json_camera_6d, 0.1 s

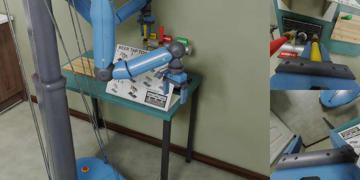R 179 27 1399, 3 86 50, -64 -37 67, 94. L 66 -341 1901, 1 86 51, -87 -24 43, 29. Base. Camera 969, -1 -86 -50
{"right": {"position": [0.179, 0.027, 1.399], "rotation": [-0.764, 0.343, -0.547, -0.645, -0.371, 0.668], "gripper": 0.094}, "left": {"position": [0.066, -0.341, 1.901], "rotation": [-0.490, 0.444, -0.750, -0.872, -0.244, 0.425], "gripper": 0.029}, "base": [0.000, 0.000, 0.000]}

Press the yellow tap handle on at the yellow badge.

{"right": {"position": [0.180, 0.027, 1.400], "rotation": [-0.764, 0.341, -0.548, -0.645, -0.371, 0.668], "gripper": 0.094}, "left": {"position": [0.066, -0.328, 1.908], "rotation": [-0.491, 0.437, -0.753, -0.871, -0.246, 0.425], "gripper": 0.000}, "base": [0.000, 0.000, 0.000]}
